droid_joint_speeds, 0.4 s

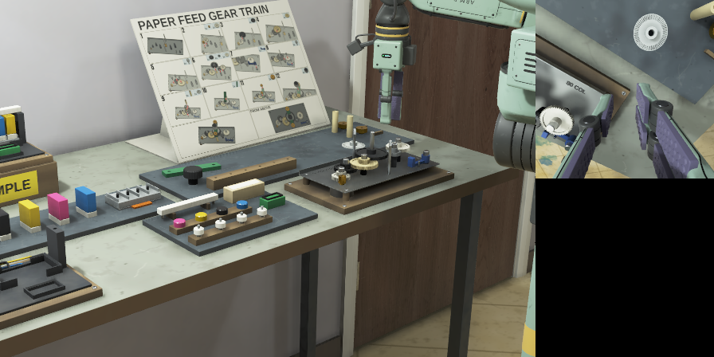R joints 74 106 -75 110 -69 99 8, 643 -120 96, -1 1 -100, 52 -85 -2, 25. Torso joints 553. Base. Camera -505 1156 570, 72 -61 -34, -64 -77 1

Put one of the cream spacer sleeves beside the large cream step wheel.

[-0.48, 0.01, -0.25, -0.82, -0.17, 0.03, -0.30, 0.79, 0.000, 0.000, 0.000, 0.000]
